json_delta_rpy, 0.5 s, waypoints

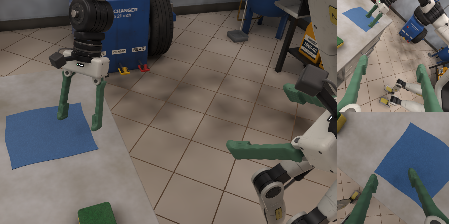R 798 -164 939, 23 25 -94, 73 -68 0, 79. L 557 180 1154, 3 -83 -55, -87 -30 40, 124. Camera 879 485 1487, -34 -70 -63, -92 38 8

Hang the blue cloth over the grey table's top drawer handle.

{"right": {"position": {"x": 21.4, "y": 26.6, "z": -39.3}, "rotation": {"roll": -0.1, "pitch": 0.0, "yaw": 0.0}}, "left": {"position": {"x": 0.4, "y": -0.3, "z": -0.3}}}
